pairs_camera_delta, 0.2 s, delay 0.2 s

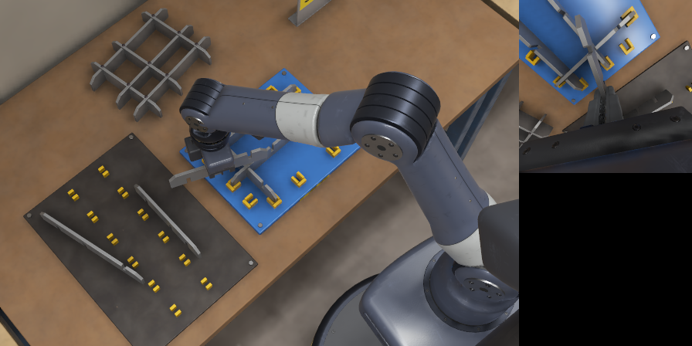R -81 -13 1393, 1 42 91, 33 86 -40, 6. Base. Camera 2209, -1 -42 -91

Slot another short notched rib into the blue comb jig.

position x=+59 y=-46 z=+19 rotation rx=+0.2 ry=+17.7 rz=+38.5 grip=-6
